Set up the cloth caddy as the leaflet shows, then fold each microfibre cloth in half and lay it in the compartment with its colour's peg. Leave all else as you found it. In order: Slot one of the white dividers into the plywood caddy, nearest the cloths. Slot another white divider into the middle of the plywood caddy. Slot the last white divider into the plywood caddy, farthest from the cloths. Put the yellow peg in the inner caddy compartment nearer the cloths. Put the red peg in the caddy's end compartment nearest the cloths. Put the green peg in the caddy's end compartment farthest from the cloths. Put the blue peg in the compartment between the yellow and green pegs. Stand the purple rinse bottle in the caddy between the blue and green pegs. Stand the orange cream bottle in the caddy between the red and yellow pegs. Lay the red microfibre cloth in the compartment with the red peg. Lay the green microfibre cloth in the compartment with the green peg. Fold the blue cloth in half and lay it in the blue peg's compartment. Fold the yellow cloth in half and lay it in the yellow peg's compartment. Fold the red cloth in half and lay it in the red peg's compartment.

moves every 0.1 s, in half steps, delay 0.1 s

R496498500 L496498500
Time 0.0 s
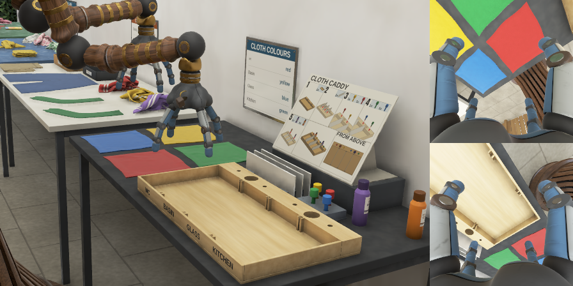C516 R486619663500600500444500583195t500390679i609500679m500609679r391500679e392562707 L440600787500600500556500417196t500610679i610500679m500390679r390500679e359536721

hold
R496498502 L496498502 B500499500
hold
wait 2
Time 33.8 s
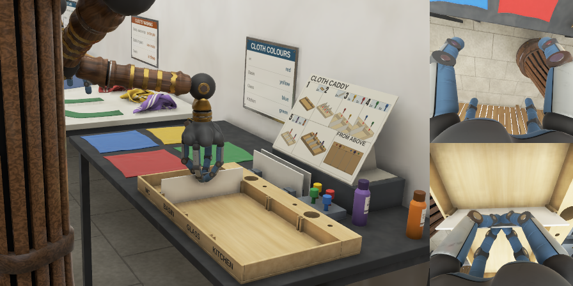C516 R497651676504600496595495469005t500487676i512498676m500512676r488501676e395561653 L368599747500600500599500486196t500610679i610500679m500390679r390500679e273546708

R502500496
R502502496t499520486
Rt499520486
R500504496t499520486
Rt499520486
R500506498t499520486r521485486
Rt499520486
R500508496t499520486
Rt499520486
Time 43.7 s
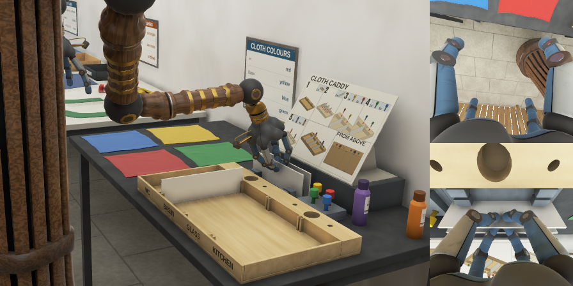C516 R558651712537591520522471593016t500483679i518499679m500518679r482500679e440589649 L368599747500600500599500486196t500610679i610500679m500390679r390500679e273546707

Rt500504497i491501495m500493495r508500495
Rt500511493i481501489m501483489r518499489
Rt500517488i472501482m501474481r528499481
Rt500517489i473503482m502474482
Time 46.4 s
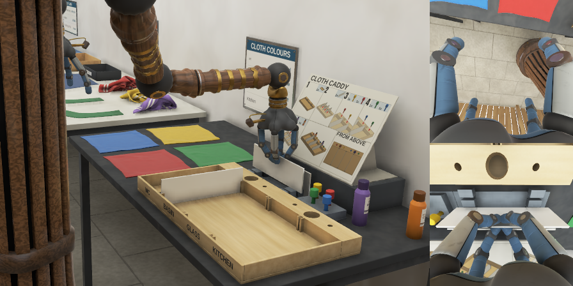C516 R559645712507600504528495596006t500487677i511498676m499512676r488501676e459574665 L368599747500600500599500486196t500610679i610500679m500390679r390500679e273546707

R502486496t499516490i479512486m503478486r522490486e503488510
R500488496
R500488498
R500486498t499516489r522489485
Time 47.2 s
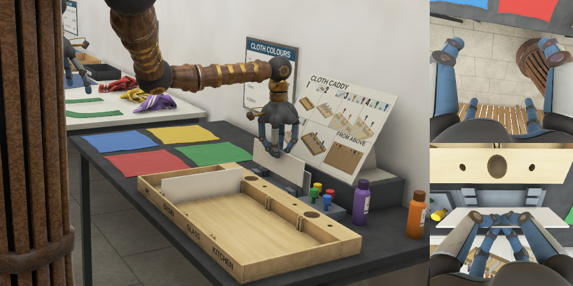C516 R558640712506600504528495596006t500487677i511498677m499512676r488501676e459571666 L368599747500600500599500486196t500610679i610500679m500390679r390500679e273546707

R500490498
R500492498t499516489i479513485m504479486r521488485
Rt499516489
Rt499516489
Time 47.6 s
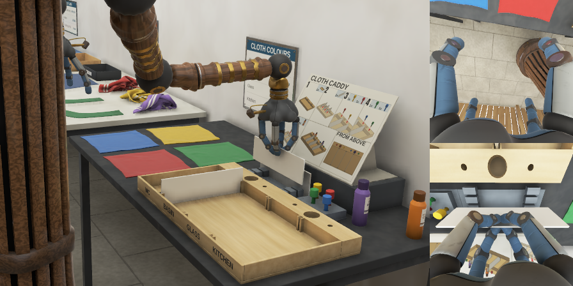C516 R558638712506600503528495596006t500487677i511498677m499512676r488501676e459571667 L368599747500600500599500486196t500610679i610500679m500390679r390500679e273546707

R500498496t499516489
Rt499516489i479514485
Rt499516489r521487485
R500492496t499517489
R500482496498500502500t499517489
R497466494498500504500t499517489
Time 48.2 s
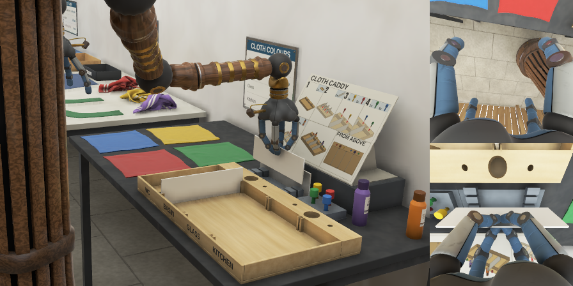C516 R558637712506600503528495596006t500487677i511498677m499512676r488501676e459571667 L368599747500600500599500486196t500610679i610500679m500390679r390500679e273546707

R495452492497500506500t499517489
R491442489497500506500t499517489r521486485e506470520
R488440483497502506500t498517489
R486458475496510504500t498517489
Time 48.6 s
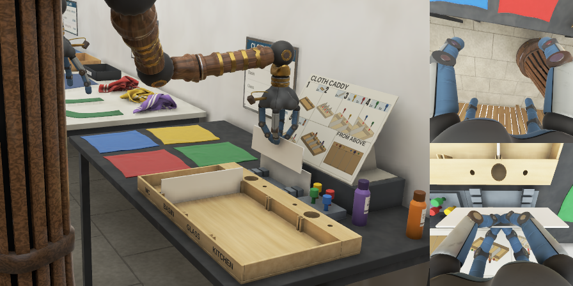C516 R557627710502600501528498596006t500487677i511498677m499512676r488501676e459566670 L368599747500600500599500486196t500610679i610500679m500390679r390500679e273546707

R485480471498520502500t498517488i479515485
R480494464498526502500t498517488
R478498458500528502500t498517488
R477500454500528500500t498517489e470504497
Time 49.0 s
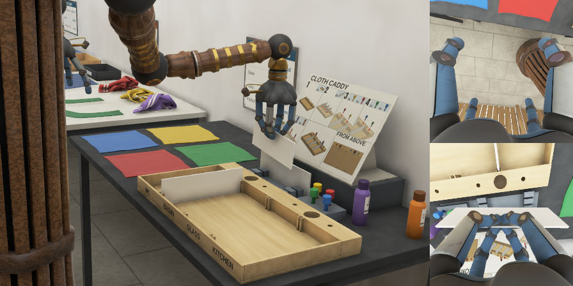C516 R552623704500600500543500590006t500487676i511498677m499512676r488501676e456566670 L368599747500600500599500486196t500610679i610500679m500390679r390500679e273546707

R475500454498528500500t498517489
R475498454498528502500t498517489
R475498452500528502500t498517489
R475500454500528500500t498517489
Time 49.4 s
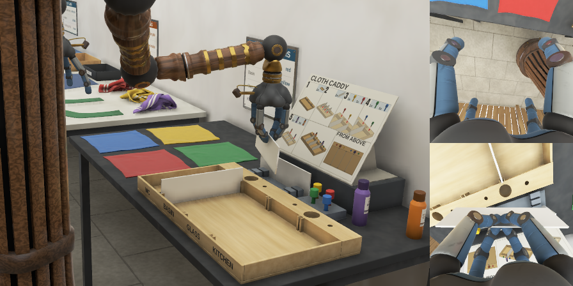C516 R547623694500600500562500579006t500487677i511498677m499512676r488501676e448567669 L368599747500600500599500486196t500610679i610500679m500390679r390500679e273546707

R477500454498528500500t498517489r521486486e468488505
R477498454498528500500t498517489e467468515
R475498454498528502500t498517489e469474511
R475498454498528500500t498517488i479516485e470490501
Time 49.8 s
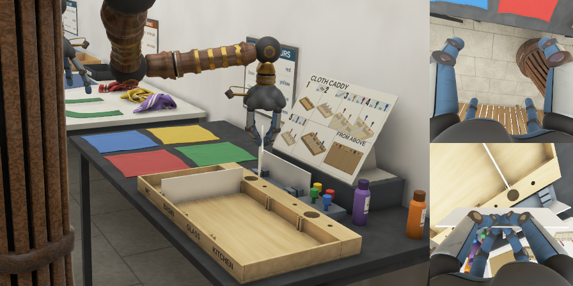C516 R542623685500600500576500565006t500487677i511498677m499512676r488500676e440565669 L368599747500600500599500486196t500610679i610500679m500390679r390500679e273546707

R475500454500528500500t498518488e474498497
R477498454500528502500t498518488e476498496
R477498454498528502500t498517489e478498496
R475500454498528500500t498518488m505479487e476496496
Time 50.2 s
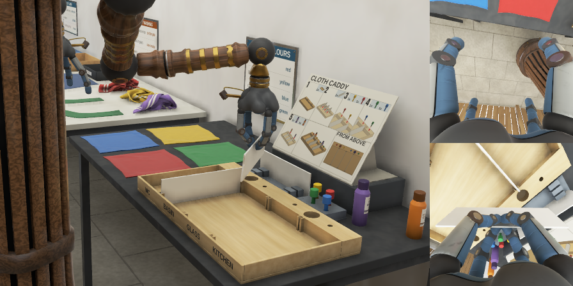C516 R536623674500600501589500545006t500487677i511498677m499512676r488501676e434564669 L368599747500600500599500486196t500610679i610500679m500390679r390500679e273546707

R477500454498528500500t498518488
R475498454498528500500t498518488
R475498454500528500500t498518488
R477500454500528502500t498518488
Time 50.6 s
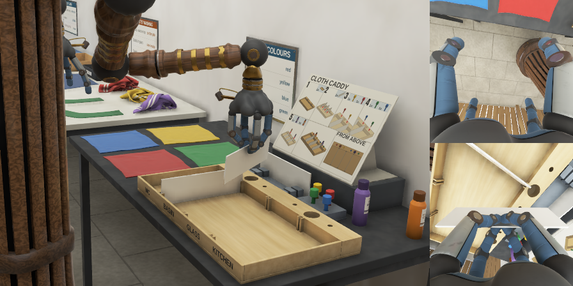C516 R530623665500600500597500524006t500487677i511498677m499512676r488501676e428564668 L368599747500600500599500486196t500610679i610500679m500390679r390500679e273546707

R477500454500528502500t498518488
R477498454498528500500t498518488
R475498454498528500500t498518488
R475498454500528500500t498518488e480484502
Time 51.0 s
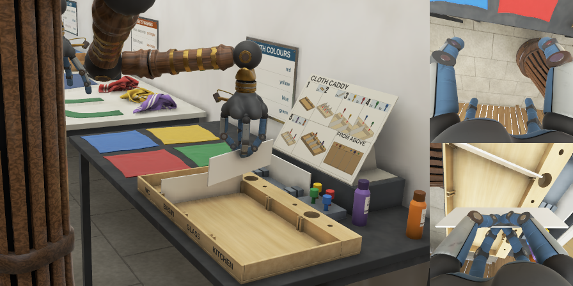C516 R525623655500600500600500502006t500487677i511498677m499512676r488501676e423563667 L368599747500600500599500486196t500610679i610500679m500390679r390500679e273546707

R475500454500528500500t498518488
R478500456498528502500t498518488
R480502460498528502500t498518488
R484512463500524500500t498518488
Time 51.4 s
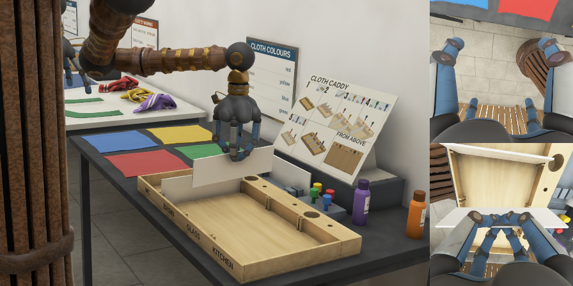C516 R519623645500600500598500480006t500487677i511498677m499512676r488501676e419560667 L368599747500600500599500486196t500610679i610500679m500390679r390500679e273546707

R485524469500516500500t498518488
R490536481498508500500t498518488
R497544492t498518488
R500536496t497518488
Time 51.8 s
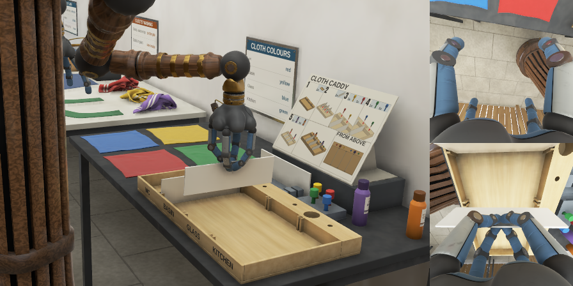C516 R517629641500600500595500470006t500487677i511498677m499512676r488501676e416560666 L368599747500600500599500486196t500610679i610500679m500390679r390500679e273546708

R502522496t497518488
R500510498t497518488
R500502498t497518488
R500498498502500500500t497518488
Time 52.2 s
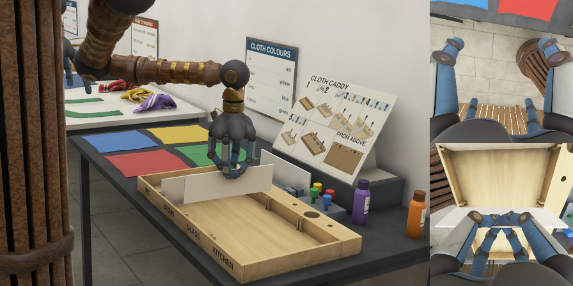C516 R517635640500600499595500470006t500487677i511498677m499512676r488501676e416563664 L368599747500600500599500486196t500610679i610500679m500390679r390500679e273546708

Rt497518488
Rt497518488
Rt497518488
Rt497518488
R500500496t497518488
R500504496498498500500t497518488m506480487
R500506498496498498500t497518488
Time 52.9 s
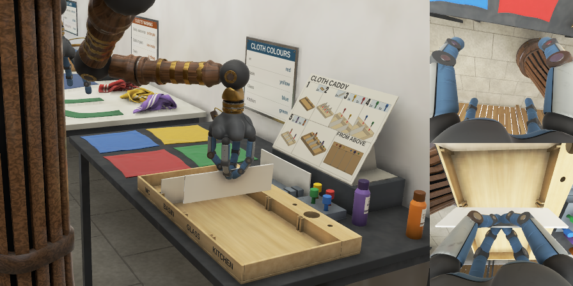C516 R516634640500600500595500470006t500487677i511498677m499512676r488501676e416562664 L368599747500600500599500486196t500610679i610500679m500390679r390500679e273546708

R500506498t497518487
R500506498498498496500t497519487
R500508498496498496500t497519487
R498508498496498498500t497518488
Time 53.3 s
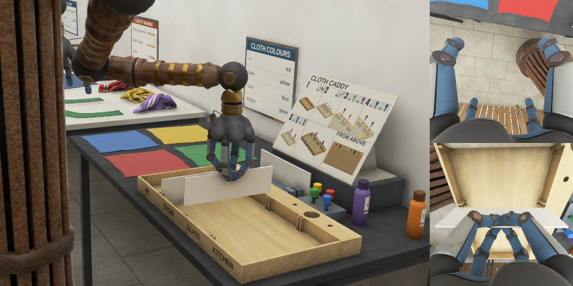C516 R516636640502600497596498471006t500487676i511498677m499512676r488501676e414563662 L368599747500600500599500486196t500610679i610500679m500390679r390500679e273546708

R498508498496498498500t497518488
R500510498496498498500t497519487
R500510496t497519487
R500510496t497519487
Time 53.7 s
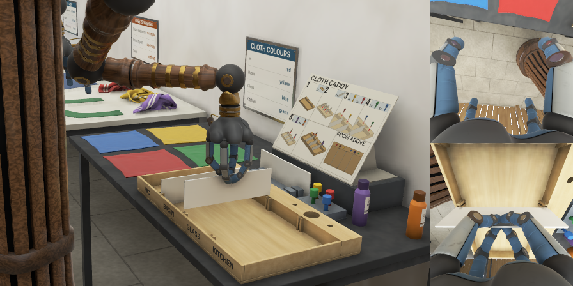C516 R516638641503600494596496473006t500487676i511498677m499512676r488501676e412564661 L368599747500600500599500486196t500610679i610500679m500390679r390500679e273546708

R502510496t497519487
R502510496t497519487
R500510498t497519487
R500510498t497519487
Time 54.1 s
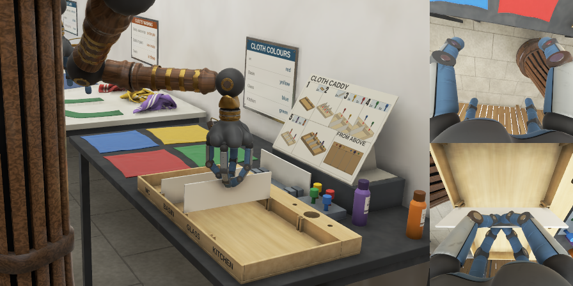C516 R516641640503600493596495473006t500487676i511498677m499512676r488501676e412565660 L368599747500600500599500486196t500610679i610500679m500390679r390500679e273546708

R500508498t497519487
R500508498t497519487
R500510498t497519487
R502510498t497519487
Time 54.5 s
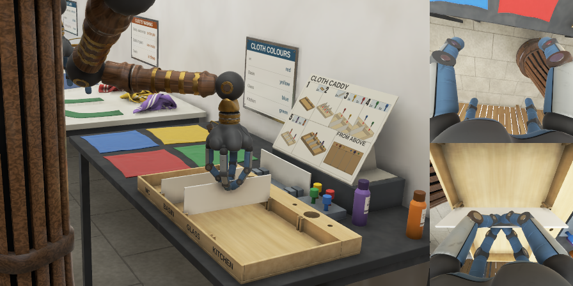C516 R516643640503600493596495473006t500487676i511498677m499512676r488501676e412566660 L368599747500600500599500486196t500610679i610500679m500390679r390500679e273546708

R502510496t497519487
R500510496t497519487
R500510498t497519487
R502510498t497519487
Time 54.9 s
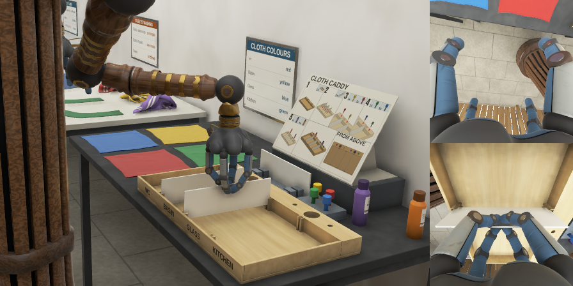C516 R516646640503600493596495473006t500487676i511498677m499512676r488501676e412567659 L368599747500600500599500486196t500610679i610500679m500390679r390500679e273546708

R502510498t497519487
R500508498t497519487
R500508496t497519487
R500510496t497519487r520486486
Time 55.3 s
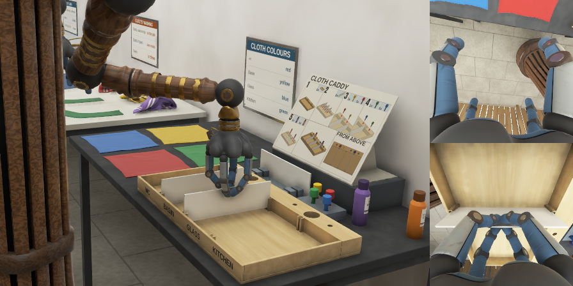C516 R516648641503600493596495473006t500487676i511498677m499512676r488501676e412568658 L368599747500600500599500486196t500610679i610500679m500390679r390500679e273546708

R500510498t497519487
R500510498t497519487
R502508496t497519487
R500498498t497519487
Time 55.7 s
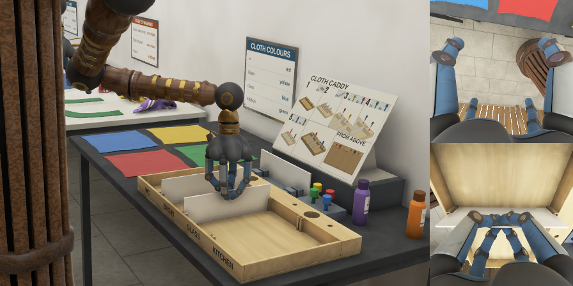C516 R516651641503600493596495473006t500487676i511498677m499512676r488501676e412568658 L368599747500600500599500486196t500610679i610500679m500390679r390500679e273546708

R500498498t497519487
R502500498t497519487
Rt497519487m507480487
Rt497519487
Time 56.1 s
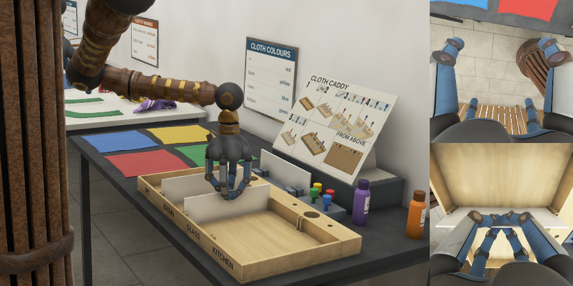C516 R516651640503600493596495473006t500487676i511498677m499512676r488501676e412568658 L368599747500600500599500486196t500610679i610500679m500390679r390500679e273546708

Rt497519487
Rt497519487
Rt497519487
R500502498t497519487
Rt497519487
R502504496t497519487
Rt497519487
R500506498t497519487
Rt497519487
R500508498t497519487
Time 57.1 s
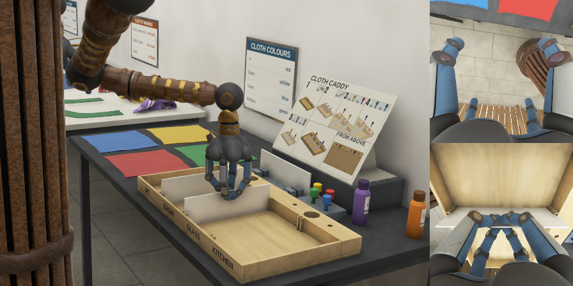C516 R516651641503600493596495473006t500487676i511498677m499512676r488501676e412569658 L368599747500600500599500486196t500610679i610500679m500390679r390500679e273546708

Rt497519487
Rt497519487
Rt497519487
Rt497519487
Rt497516489i482513487m504483489r518488488
Rt499507496i492504496m503493496r507496496
R502506496t500499500i501500500m500501500r499500500
hold
R500504496t500498500i502501500m501501500r499499500
R500500496t500498500i502501500m501502500r499499500
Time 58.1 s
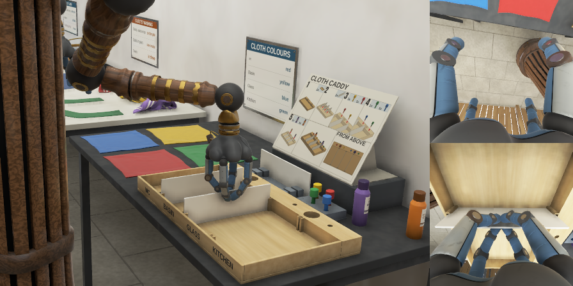C516 R516651640503600493596495473009t500485677i513498677m498514677r486502677e412569658 L368599747500600500599500486196t500610679i610500679m500390679r390500679e273546708

Rt500496500i503501500m501503500r497499500
R500498498i504501500m501503500
Rt500497500r497499500
Rt500499500i503500500
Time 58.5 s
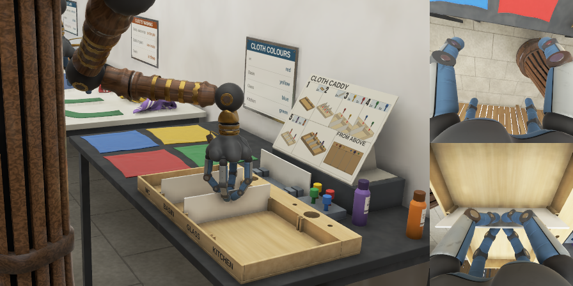C516 R516651640503600493596495473015t500482677i516498677m499517677r484501677e412569658 L368599747500600500599500486196t500610679i610500679m500390679r390500679e273546708

Rt500499501i504501501m500503501r497500501
Rt500498502i504501502m500504502r496500502
R502494496t500497502i504501502
R502484496m501503501
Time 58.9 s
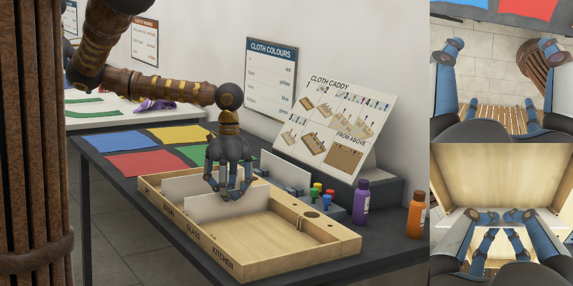C516 R516651640503600493596495473021t500480678i520499678m499520678r480501678e412569658 L368599747500600500599500486196t500610679i610500679m500390679r390500679e273546708

R500468498r498500500
R500454498
R504448504500496500500
R511452513500492498500
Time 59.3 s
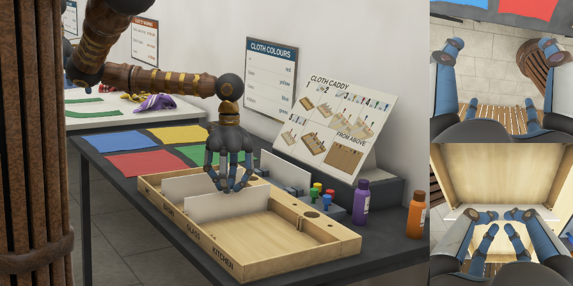C516 R516644641503600494596495473025t500478679i522499679m500522678r478501678e411566659 L368599747500600500599500486196t500610679i610500679m500390679r390500679e273546708

R521468528500484498500r500499501
R528488539500474496500
R533500547500468496500
R533500551500468496500
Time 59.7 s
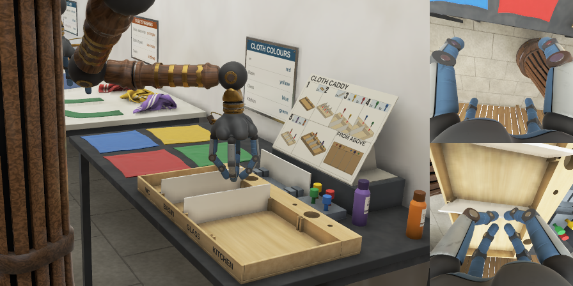C516 R521637648507600494599493489025t500478679i522499679m500522678r477500679e413566660 L368599747500600500599500486196t500610679i610500679m500390679r390500679e273546708

R533500551499468494500
R533500551499468494500
R535500549499468494500
R535498551502468496500
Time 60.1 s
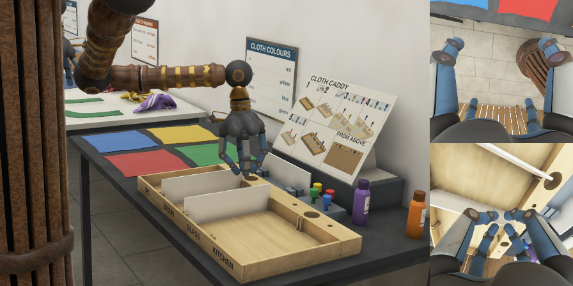C516 R528637659511599494599490511025t500478679i522499679m500522678r478500679e417571659 L368599747500600500599500486196t500610679i610500679m500390679r390500679e273546708

R535500551502468496500
R533500551501466494500
R535500549499468494500e524510502
R535498549499468494500e527506505
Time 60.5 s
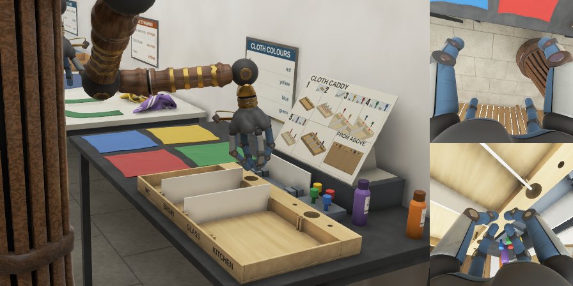C516 R537637672516599497591486538025t500478679i522499679m500522678r478500679e422575658 L368599747500600500599500486196t500610679i610500679m500390679r390500679e273546707

R533498551501468494500
R533500551502468496500
R535500549502468496500
R535500549501468494500
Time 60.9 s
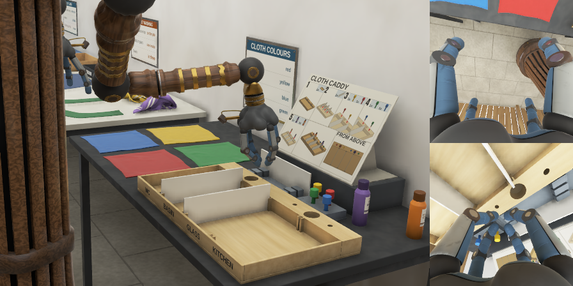C516 R544637685519598501579484560025t500478679i522499679m500522678r478500679e429576659 L368599747500600500599500486196t500610679i610500679m500390679r390500679e273546707

R535498549499468494500e531502507
R535498549499468494500e533498509
R533498551501468494500e535500507
R533500549502468496500e537500506
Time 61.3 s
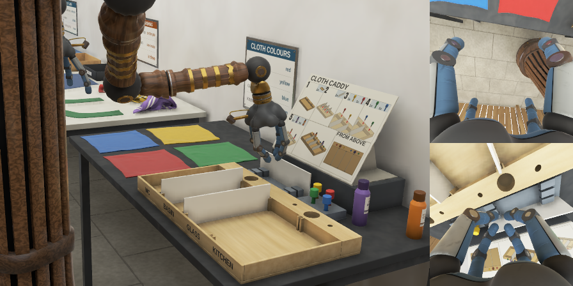C516 R552637697523597505561482578025t500478679i522499679m500522678r478500679e437577660 L368599747500600500599500486196t500610679i610500679m500390679r390500679e273546707

R535500549502468496500e541498508
R535498549501468494500e541496508
R533498545501468494500
R528500539501468494500
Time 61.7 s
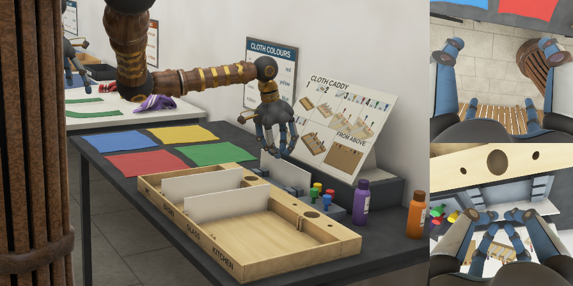C516 R560637709524597510539481590025t500478679i522499679m500522678r478500679e446576662 L368599747500600500599500486196t500610679i610500679m500390679r390500679e273546707

R521514530502478496500
R516528521502490498500
R509528509502496500500
R504520500
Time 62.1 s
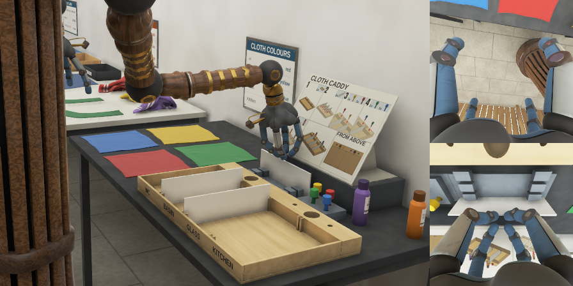C516 R564641715524596513526481595025t500478679i522499679m500522678r478500679e452577662 L368599747500600500599500486196t500610679i610500679m500390679r390500679e273546707

R500510498
hold
R500500498
hold
